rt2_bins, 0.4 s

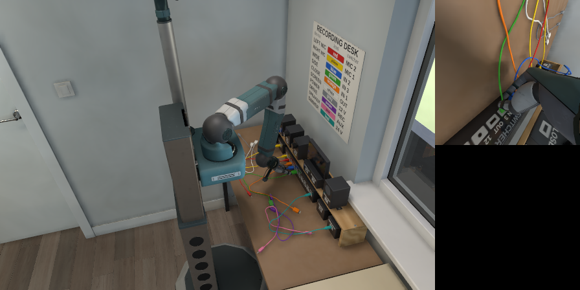R 435 192 42, 79 -22 -57, -1 93 -37, 0, tips 15 35 125, 16 58 126, 7 44 74. Base. Camera -81 -1004 1219, 11 79 -60, 98 -20 -9

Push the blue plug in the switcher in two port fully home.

0 127 129 131 128 128 129 244 128 128 128 128 128 128 128 128 128 128 128 128
